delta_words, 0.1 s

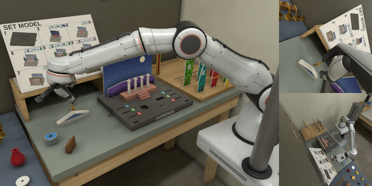R -301 518 898, 21 89 41, -67 -17 72, 39, tips 21 36 177, 34 97 178, 9 97 178, -14 57 94, -31 56 85. Base. Camera 1436, 0 48 88, 100 -1 0

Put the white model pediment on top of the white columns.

R left 2 down 23 near 1 tipaway 0 open 1t500500500i500499500m500500500r500500500l500500500 B500500500
